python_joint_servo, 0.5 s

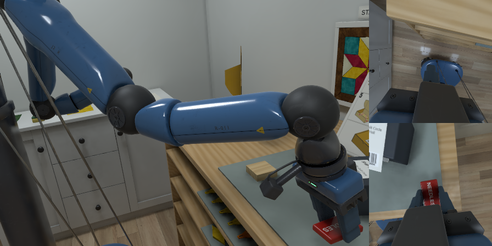R joints 48 39 60 13 -87 -49, 533 -648 70, 31 0 -95, 2 -100 1, 41. L joints 3 -19 127 1 -98 -2, 346 225 13, 17 0 -99, 0 -100 0, 0. Torso joints 700. Base. Camera 190 -954 419, 27 90 -33, 94 -32 -10
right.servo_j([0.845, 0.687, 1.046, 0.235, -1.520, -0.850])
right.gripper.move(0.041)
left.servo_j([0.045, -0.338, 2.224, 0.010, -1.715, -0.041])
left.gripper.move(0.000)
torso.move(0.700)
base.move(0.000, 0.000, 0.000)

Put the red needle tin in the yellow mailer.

right.servo_j([0.847, 0.692, 1.043, 0.237, -1.525, -0.851])
right.gripper.move(0.020)
